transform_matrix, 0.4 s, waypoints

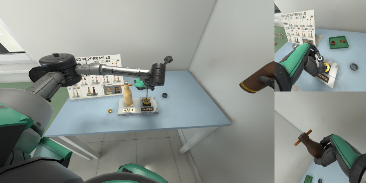R 486 -268 352, 70 70 -14, 71 -70 0, 47, tips 15 14 124, 21 75 125, 4 75 125, -13 73 121, -28 90 109. L 501 131 173, 35 -14 -93, -36 -93 1, 11, tips 18 -28 106, 18 -64 108, 6 -44 67, -10 -41 59, -21 -41 53. Base. Head 21 40. Camera 112 31 530, 66 28 -70, 36 -93 -3
right matrix: 0.097 0.711 0.696 0.486 0.101 -0.703 0.704 -0.268 0.990 0.002 -0.140 0.352; gripper: 0.047; thumb: 0.015 0.014 0.124; index: 0.021 0.075 0.125; middle: 0.004 0.075 0.125; ring: -0.013 0.073 0.121; little: -0.028 0.090 0.109
left matrix: 0.865 -0.361 0.349 0.501 -0.332 -0.933 -0.142 0.131 0.377 0.006 -0.926 0.173; gripper: 0.011; thumb: 0.018 -0.028 0.106; index: 0.018 -0.064 0.108; middle: 0.006 -0.044 0.067; ring: -0.010 -0.041 0.059; little: -0.021 -0.041 0.053
base: 0.000 0.000 0.000
head: 0.373 0.701

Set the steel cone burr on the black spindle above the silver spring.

right gripper: 0.032; thumb: 0.016 0.032 0.121; index: 0.021 0.064 0.124; middle: 0.004 0.069 0.124; ring: -0.012 0.071 0.122
left matrix: 0.861 -0.369 0.350 0.501 -0.340 -0.930 -0.142 0.131 0.377 0.003 -0.926 0.103; gripper: 0.009; thumb: 0.017 -0.029 0.105; index: 0.018 -0.061 0.107; ring: -0.011 -0.042 0.059
head: 0.361 0.698
